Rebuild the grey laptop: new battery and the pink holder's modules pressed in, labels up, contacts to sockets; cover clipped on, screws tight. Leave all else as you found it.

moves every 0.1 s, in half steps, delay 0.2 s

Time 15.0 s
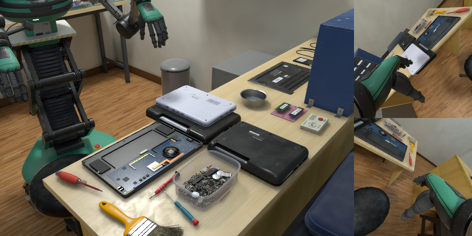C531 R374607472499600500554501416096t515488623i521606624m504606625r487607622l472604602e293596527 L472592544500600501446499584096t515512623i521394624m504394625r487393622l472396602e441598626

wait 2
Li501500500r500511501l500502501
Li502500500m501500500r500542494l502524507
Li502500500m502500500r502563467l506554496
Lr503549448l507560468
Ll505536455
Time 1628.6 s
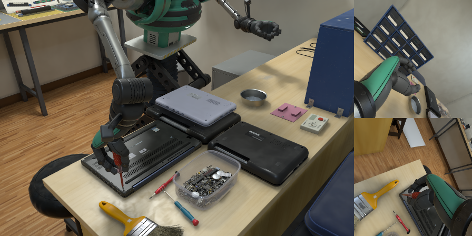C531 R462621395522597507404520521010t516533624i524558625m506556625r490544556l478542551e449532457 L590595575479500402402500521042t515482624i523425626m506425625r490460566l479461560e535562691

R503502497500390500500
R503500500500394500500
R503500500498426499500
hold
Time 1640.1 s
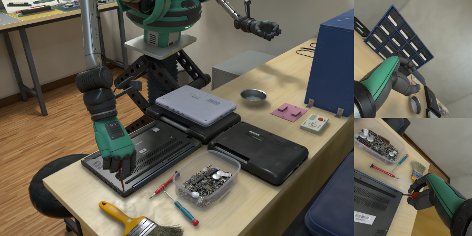C531 R463624394480598508561519424010t516533624i524558625m506557624r490544556l478542551e447512465 L590595575479500402402500521042t515482624i523425626m506425625r490460566l479461560e535562691

R500494500
R500484500500492500500
R502484501500454500500
R502490501500414500500
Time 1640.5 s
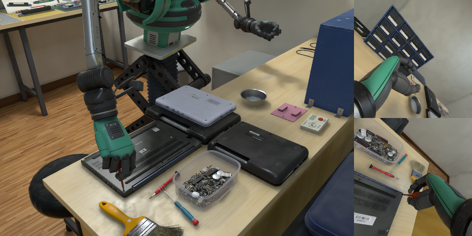C531 R463623395480598509560519423010t516533624i524558625m506557625r490544556l478542551e448511465 L590595575479500402402500521042t515482624i523425626m506425625r490460566l479461560e535562691

R500498503500392500500
R499500502498388499500
R502500501498388499500
R502498501500390500500
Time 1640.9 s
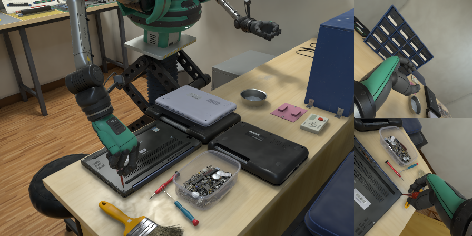C531 R463621394478597498591520463010t516533624i524558625m506557625r490544556l478542551e438518466 L590594575478500402402500522042t515482624i523425626m506425625r490460566l479461560e535562691

R500498503500394500500
R500500503500400500500
R497500503498414499500e496588489
R493498502497432500500
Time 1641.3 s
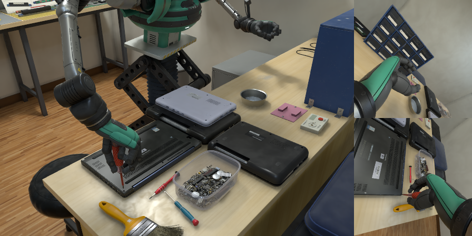C531 R463621394487598482590519540010t516533624i524558625m506557625r490544556l478542551e435533462 L590595575479500402402500521042t515482624i523425626m506425625r490460566l479461560e535562691

R496496499499442502500e504606501
R493498499499444502500
R502500501499430502500
R499500502497412503500
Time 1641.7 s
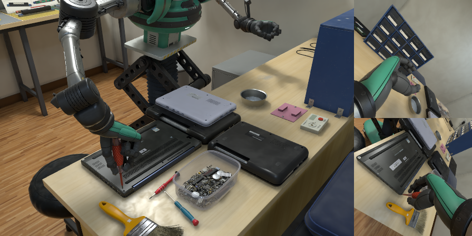C531 R462621395498597477556519580010t516533624i524558625m506557625r490544556l478542551e435551461 L590594575478500402402500522042t515482624i523425626m506425625r490460566l479461560e535562691

R501498498497398503500
R498498499499392502500
R497498497499390502500
R496500499497388500500
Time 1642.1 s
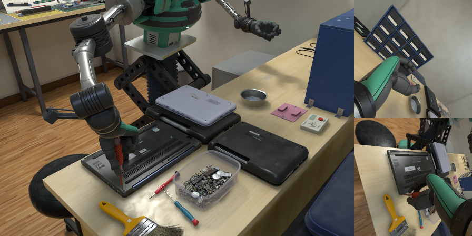C531 R463622395512597480500520598010t516533624i524558625m506557625r490544556l478542551e443561459 L590595575479500402402500521042t515482624i523425626m506425625r490460566l479461560e535562691

R496498499497388500500
R498500499499388502500
R500500497499390502500
R500500497500390500500
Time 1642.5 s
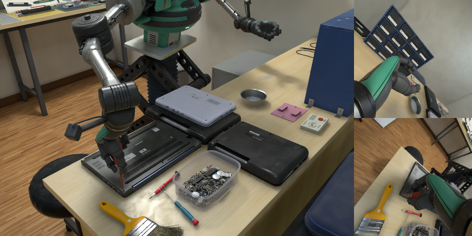C531 R463621395523597495429520568010t516533624i524558625m506557625r490544556l478542551e442560459 L590594575479500402402500521042t515482624i523425626m506425625r490460566l479461560e535562691

R500498500500390500500
R503500500500388500500
R503500500501388498500
R504500498501390498500
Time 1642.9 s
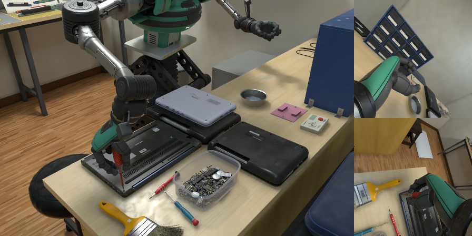C531 R462622395519597513402520495010t516533624i524558625m506557625r490544556l478542551e435550461 L590595575479500402402500521042t515482624i523425626m506425625r490460566l479461560e535562691

R503500500498418499500
R500500500498462499500
hold
hold
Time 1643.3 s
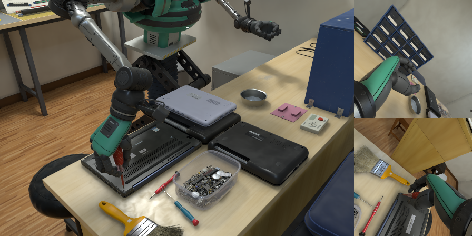C531 R463622395505597524432521430010t516533624i524558625m506557625r490544556l478542551e430535465 L590595575479500402402500521042t515482624i523425626m506425625r490460566l479461560e535562691

hold
hold
R500502500
R500506500
R500508500
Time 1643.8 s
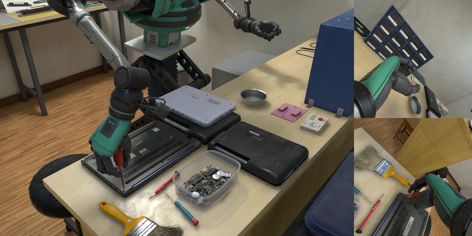C531 R462622395504597524434521428010t516533624i524558625m506557625r490544556l478542551e430534465 L590595575479500402402500521042t515482624i523425626m506425625r490460566l479461560e535562691

R500506500
R500504500
hold
hold
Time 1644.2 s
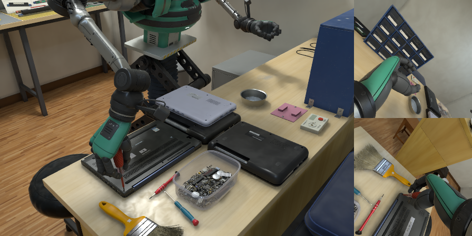C531 R462623395504597524434521428010t516533624i524558625m506557625r490544556l478542551e430535465 L590595575479500402402500521042t515482624i523425626m506425625r490460566l479461560e535562691

hold
R500500500500508500500
R500502500500522500500
R500504503500540500500
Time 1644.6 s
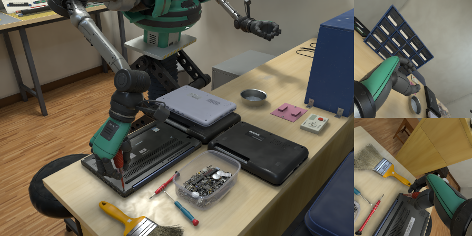C531 R462624395505597524434521428010t516533624i524558625m506557625r490544556l478542551e430535465 L590595575479500402402500521042t515482624i523425626m506425625r490460566l479461560e535562691

R500506503500554500500
R499506502503568500500
R497504503503582500500
R497504503500588500500
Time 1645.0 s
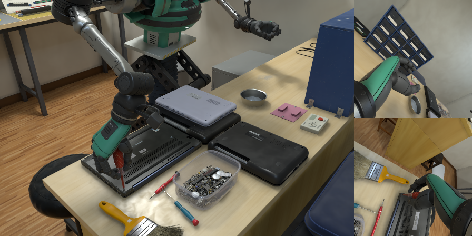C531 R462624395512597521415521452010t516533624i524558625m506557625r490544556l478542551e432540463 L590594575479500402402500521042t515482624i523425626m506425625r490460566l479461560e535562691

R499506502502588501500
R499506502502580501500
R499504504502566501500
R500504503500546500500
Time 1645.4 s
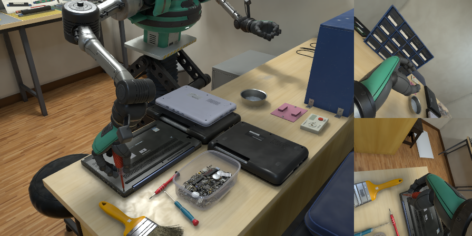C531 R462624395522597510403521511010t516533624i524558625m506557625r490544556l478542551e436552461 L590595575479500402402500521042t515482624i523425626m506425625r490460566l479461560e535562691

R499504502500522500500
R500504500
hold
hold
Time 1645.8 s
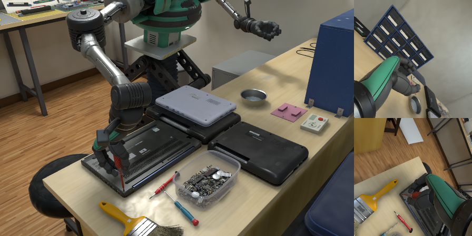C531 R462624396524597504409521537010t516533624i524558625m506557625r490544556l478542551e439557460 L590595575479500402402500521042t515482624i523425626m506425625r490460566l479461560e535562691

R500504500500508500500
R499506502500522500500
R499506502502540501500
R500504503502556501500
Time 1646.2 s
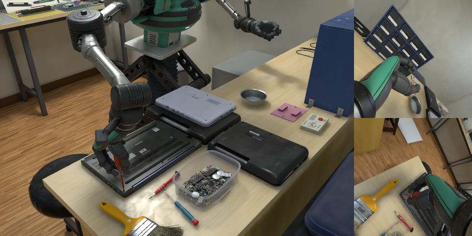C531 R463624396524597502411521541010t516533624i524558625m506557625r490544556l478542551e439557460 L590595575479500402402500521042t515482624i523425626m506425625r490460566l479461560e535562691

R500504503500570500500
R500506503500580500500
R500506503503586500500
R500504503503588500500
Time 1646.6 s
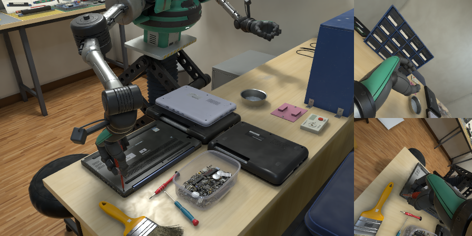C531 R463624396523597492436521574010t516533624i524558625m506557624r490544556l478542551e442560459 L590595575479500402402500521042t515482624i523425626m506425625r490460566l479461560e535562691

R500504503502580501500
R500504503502568501500
R500504503500546500500
R500506500500522500500
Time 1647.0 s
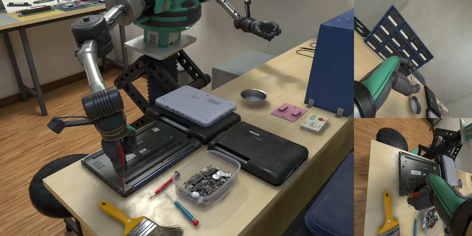C531 R463624396514597481489521597010t516533624i524558625m506557624r490544556l478542551e442561459 L590595575479500402402500521042t515482624i523425626m506425625r490460566l479461560e535562691

hold
hold
R500504500500502500500
R500506500500516500500
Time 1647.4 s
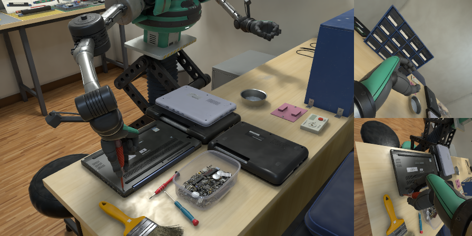C531 R463624396511597479504521598010t516533624i524558625m506557624r490544556l478542551e441561460 L590595575479500402402500521042t515482624i523425626m506425625r490460566l479461560e535562691

R500506500501532498500
R500506500503548500500
R503506500502562501500
R503506500502574501500
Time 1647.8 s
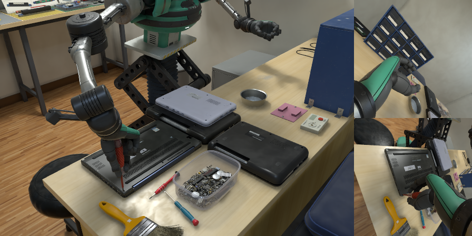C531 R463624396508597477519521596010t516533624i524558625m506557624r490544556l478542551e439560460 L590595575478500402402500522042t515482624i523425626m506425625r490460566l479461560e535562691

R506506499501584498500
R506506499501588498500
R503506500503588500500
R500506500501576498500
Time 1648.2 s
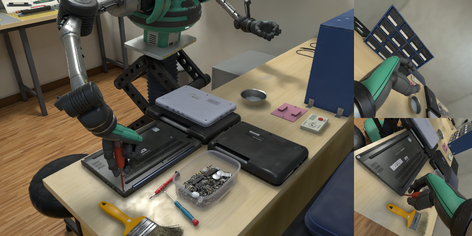C531 R463624396494597476566521572010t516533624i524558625m506556624r490544556l478542551e434546461 L590594575478500402402500522042t515482624i523425626m506425625r490460566l479461560e535562691

R498506499501560498500
R498506499501534498500
R497506500501512498500
hold
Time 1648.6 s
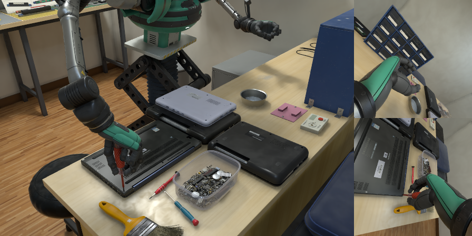C531 R463624395484597482592521532010t516533624i524558625m506556624r490544556l478542551e435531463 L590595575479500402402500521042t515482624i523425626m506425625r490460566l479461560e535562691

hold
R500506500500502500500
R500506500502516501500
R498506499502532501500
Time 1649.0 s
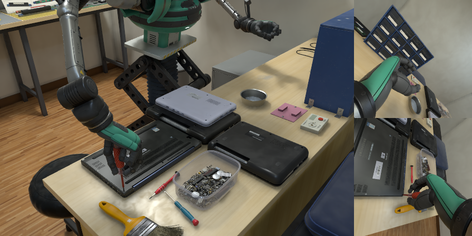C531 R463624395484597482593521530010t516533624i524558625m506556624r490544556l478542551e435530463 L590595575479500402402500521042t515482624i523425626m506425625r490460566l479461560e535562691

R498506499500548500500
R500506497500562500500
R498506496502576501500
R498506496503586500500
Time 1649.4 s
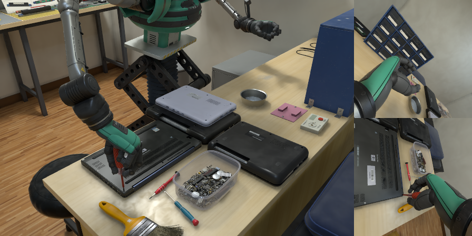C531 R463624395480597487598521504010t516533624i524558625m506556624r490544556l478542551e435527464 L590595575479500402402500521042t515482624i523425626m506425625r490460566l479461560e535562691

R498504496500588500500
R497506497500586500500
R497506497500574500500
R498504499502558501500
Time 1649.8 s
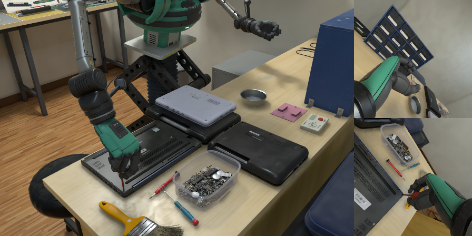C531 R463624395476597501583521448010t516533624i524558625m506556624r490544556l478542551e440517465 L590594575479500402402500521042t515482624i523425626m506425625r490460566l479461560e535562691

R498506499502534501500
hold
R499504502
hold
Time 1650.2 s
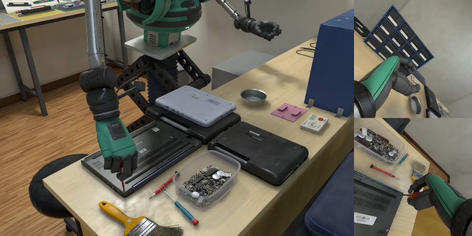C531 R463624394478597510560521423010t516533624i524558625m506556624r490544556l478542551e450511465 L590595575479500402402500521042t515482624i523425626m506425625r490460566l479461560e535562691

hold
R499494502
R499484502500492500500
R502484501497456500500
R502492504497414500500
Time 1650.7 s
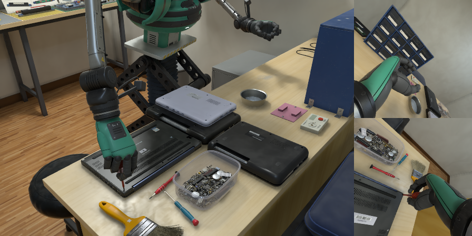C531 R463623395478597510560521423010t516533624i524558625m506556624r490544556l478542551e450511465 L590595575479500402402500521042t515482624i523425626m506425625r490460566l479461560e535562691

R502500504500392500500
R500500503500388500500
R500500503500388500500
R499498504500388500500
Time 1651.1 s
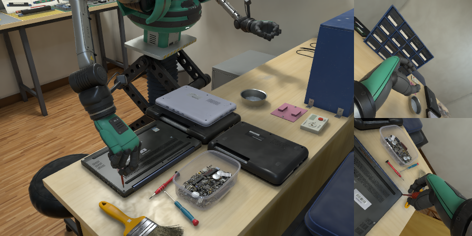C531 R463621395476597497590521462010t516533624i524558625m506556624r490544556l478542551e439517466 L590594575478500402402500522042t515482624i523425626m506425625r490460566l479461560e535562691

R497498503500388500500
R496500502500392500500
R496500502500408500500
R496500502499426502500e494586495
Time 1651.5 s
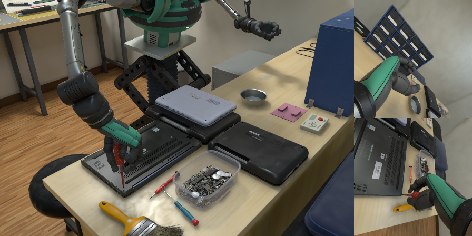C531 R464621395486597480589521540010t516533624i524558625m506556624r490544556l478542551e435531463 L590595575479500402402500521042t515482624i523425626m506425625r490460566l479461560e535562691

R493498502499436502500
R494498501499434502500
R493498499497428503500
R498500499499424502500
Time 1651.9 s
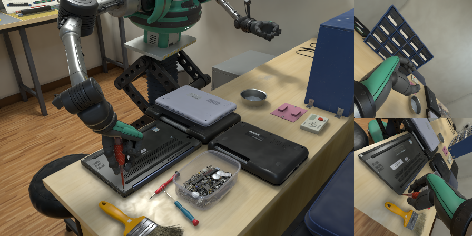C531 R464621395500597476551521583010t516533624i524558625m506556624r490544556l478542551e434549461 L590595575478500402402500522042t515482624i523425626m506425625r490460566l479461560e535562691

R498498499499412504500
R498498499499400504500
R497498497497392503500
R495500496497388503500
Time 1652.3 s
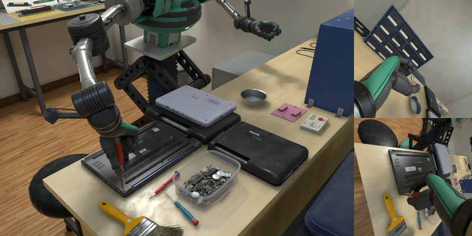C531 R463622395513597479498521598010t516533624i524558625m506557624r490544556l478542551e441561460 L590594575479500402402500521042t515482624i523425626m506425625r490460566l479461560e535562691

R494500498497388503500
R497500497499388502500
R500498497499388502500
R500498497500390503500
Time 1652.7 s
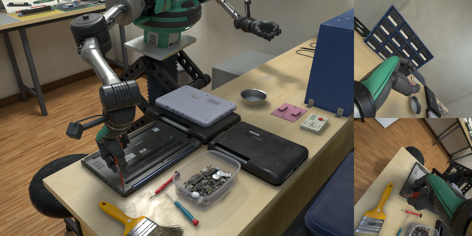C531 R463622395523597494428522566010t516533624i524558625m506556624r490544556l478542551e441559459 L590594575479500402402500521042t515482624i523425626m506425625r490460566l479461560e535562691

R501500498500390503500
R501502498500390500500
R503500500500390500500
R503500500500390500500
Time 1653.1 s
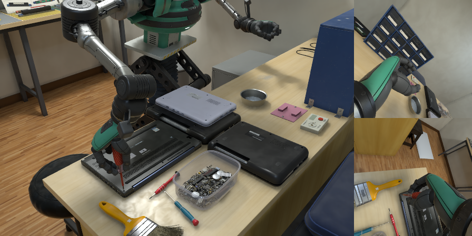C531 R462622395519597513402520493010t516533624i524558625m506556624r490544556l478542551e434549461 L590595575479500402402500521042t515482624i523425626m506425625r490460566l479461560e535562691

R503500500498422499500
R500498500498466499500
hold
hold
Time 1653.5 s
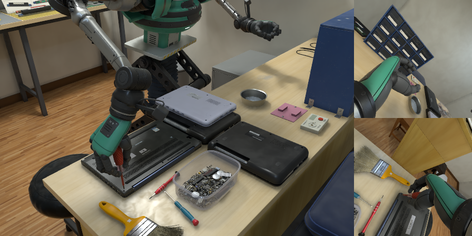C531 R462622395505597523432520430010t516533624i524558625m506556624r490544556l478542551e431533465 L590594575479500402402500521042t515482624i523425626m506425625r490460566l479461560e535562691

R500506497
R501510496
R501508498
hold
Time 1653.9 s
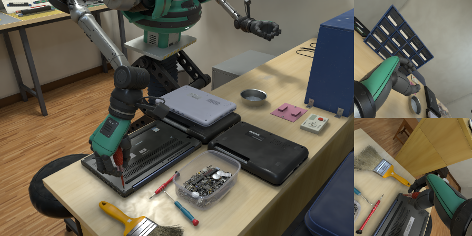C531 R462622395505597523434520428010t516533624i524558625m506556624r490544556l478542551e431532465 L590594575478500402402500522042t515482624i523425626m506425625r490460566l479461560e535562691

R500500500
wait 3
R499500502
hold
hold
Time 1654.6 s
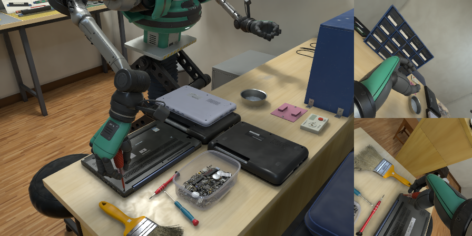C531 R463624395505597523434520428010t516533624i524558625m506556624r490544556l478542551e431534465 L590595575479500402402500521042t515482624i523425626m506425625r490460566l479461560e535562691

hold
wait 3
R499502502500508500500
R500504503500522500500
R499506504500540500500m500496499
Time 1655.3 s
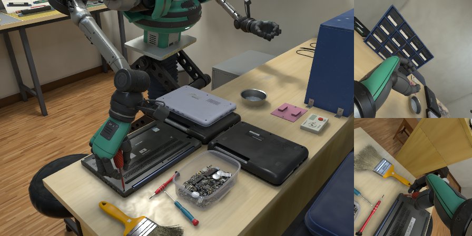C531 R462624395505597523433520428010t516533624i524558625m506556624r490544556l478542551e431533465 L590594575479500402402500521042t515482624i523425626m506425625r490460566l479461560e535562691

R497506503500554500500
R497504503503568500500
R497504503503582500500
R497506503503588500500
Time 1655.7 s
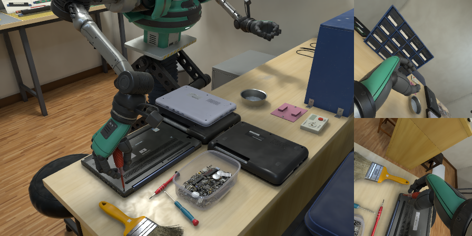C531 R462624395512597519415520452010t516533624i524558625m506556625r490544556l478542551e432538463 L590595575479500402402500521042t515482624i523425626m506425625r490460566l479461560e535562691

R497506503502588501500
R499504504502580501500
R500504503502568501500
R499506502500546500500
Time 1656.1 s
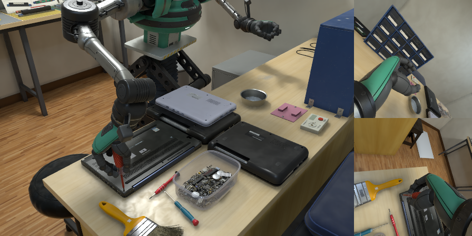C531 R462624396522597509403521511010t516533624i524558625m506556625r490544556l478542551e435551461 L590595575479500402402500521042t515482624i523425626m506425625r490460566l479461560e535562691

R499506502500522500500
hold
hold
hold
